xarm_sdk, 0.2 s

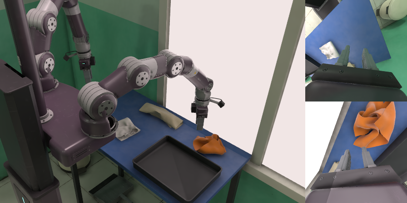R 573 -269 77, -4 -3 -100, -74 -67 5, 36. L 351 278 196, 1 -9 -100, 68 73 -6, 39. Base. Camera -444 -913 1041, 60 56 -58, 69 -72 1
right.set_servo_cartesian([573.1, -268.9, 76.9, 177.1, 0.0, -48.0])
right.set_gripper_position(326)
left.set_servo_cartesian([350.6, 278.0, 195.8, -176.6, 4.2, 137.0])
left.set_gripper_position(357)
base.move(0.0, 0.0, 0.0)

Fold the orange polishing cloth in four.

right.set_servo_cartesian([574.8, -269.3, 74.0, 177.2, -0.2, -47.5])
left.set_servo_cartesian([350.1, 282.4, 195.7, -176.7, 3.7, 136.0])
base.move(0.0, 0.1, 0.0)
